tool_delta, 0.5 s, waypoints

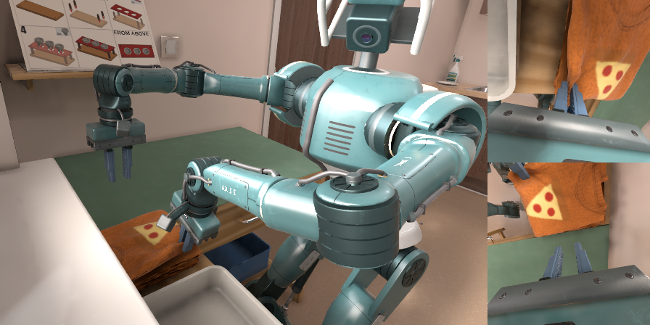R -261 326 651, -2 100 -2, -74 -3 -68, 24. L -98 447 572, -23 94 24, -63 -33 70, 7. Base. Camera 516, 3 39 92, 100 -7 0

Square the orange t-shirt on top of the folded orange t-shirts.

R500500500 L498506501503500500498 B500500500
